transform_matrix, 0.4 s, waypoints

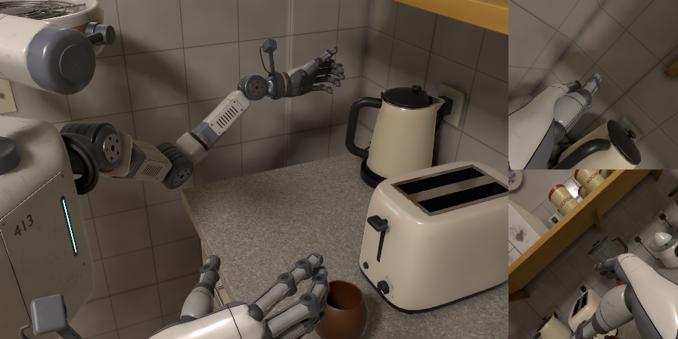R 425 -66 1215, 12 99 1, 95 -12 28, 96, tips 15 -12 123, 21 106 124, 4 106 125, -13 107 122, -28 104 102. L 425 688 1153, 99 -1 -12, -3 -100 -9, 0, tips 64 -95 80, 23 -80 105, 5 -84 111, -13 -78 106, -31 -68 91. Camera 525 -431 1548, -24 83 -50, 96 27 -1
right matrix: -0.276 0.954 0.116 0.425 0.019 -0.115 0.993 -0.066 0.961 0.277 0.014 1.215; gripper: 0.096; thumb: 0.015 -0.012 0.123; index: 0.021 0.106 0.124; middle: 0.004 0.106 0.125; ring: -0.013 0.107 0.122; little: -0.028 0.104 0.102
left matrix: 0.118 -0.025 0.993 0.425 -0.094 -0.995 -0.014 0.688 0.989 -0.092 -0.119 1.153; gripper: 0.000; thumb: 0.064 -0.095 0.080; index: 0.023 -0.080 0.105; middle: 0.005 -0.084 0.111; ring: -0.013 -0.078 0.106; little: -0.031 -0.068 0.091

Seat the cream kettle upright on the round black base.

done
